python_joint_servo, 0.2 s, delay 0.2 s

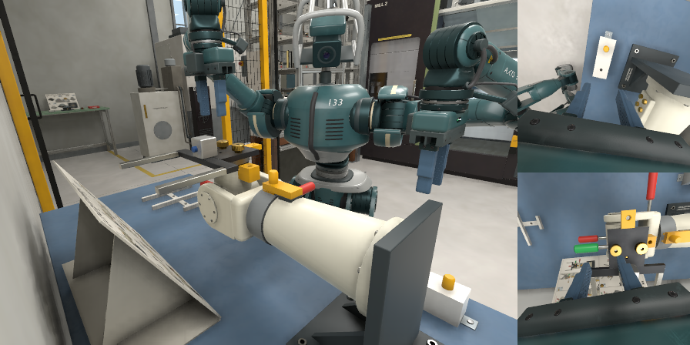R joints 131 18 -108 67 -53 102 56, 492 -106 362, 0 0 -100, 17 99 0, 44. L joints 103 59 -80 97 100 -110 113, 446 317 243, 0 -1 -100, 95 -31 0, 44. Torso joints 285. Base. Camera 969 290 417, -81 -49 -32, -50 86 -4
right.servo_j([2.287, 0.315, -1.877, 1.162, -0.924, 1.787, 0.985])
right.gripper.move(0.044)
left.servo_j([1.804, 1.034, -1.396, 1.701, 1.750, -1.919, 1.964])
left.gripper.move(0.044)
torso.move(0.285)
base.move(0.000, 0.000, 0.000)

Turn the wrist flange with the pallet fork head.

right.servo_j([2.277, 0.367, -1.834, 1.200, -0.959, 1.814, 0.687])
